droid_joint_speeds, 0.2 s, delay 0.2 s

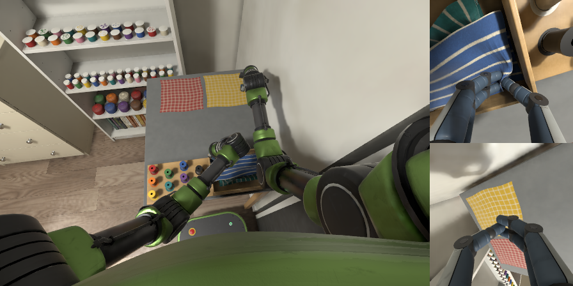R joints 4 19 82 -14 -38 -158, 735 -283 173, 41 -2 -91, -87 31 -40, 0, tips 0 -2 140, 12 0 144, -12 1 144. L joints -51 15 73 -38 -102 -71, 415 -91 40, 0 -1 -100, 49 87 0, 0, tips 0 8 146, 12 -8 147, -12 -8 147. Torso joints 703. Base. Camera 95 -13 907, 43 -8 -90, -18 -98 0

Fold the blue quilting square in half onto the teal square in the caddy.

[0.00, 0.00, 0.00, 0.00, 0.00, 0.00, 1.00, 0.000, -0.048, 0.022, 0.000, 0.039, 0.020, 0.000, 0.039, 0.020, 0.00, 0.00, 0.00, 0.00, 0.00, 0.00, 1.00, 0.000, -0.064, -0.035, 0.000, 0.033, -0.024, 0.000, 0.033, -0.024, 0.000, 0.000, 0.000, 0.00]
